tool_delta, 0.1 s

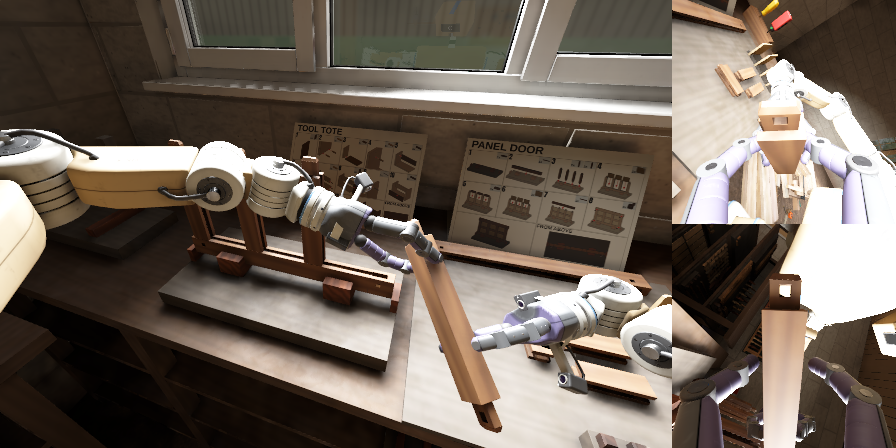R 160 320 203, -96 -3 -29, 17 -86 -48, 53, tips 0 -35 146, 0 34 147. L 120 264 291, 89 33 -30, 16 -86 -48, 30, tips 0 24 145, 0 -23 145. Base. Head 20 34. Camera 517, 0 57 82, 100 0 0

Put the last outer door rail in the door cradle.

R500499476501501499499t500500500i500500500 L500500500500500500485t500468484i500544475
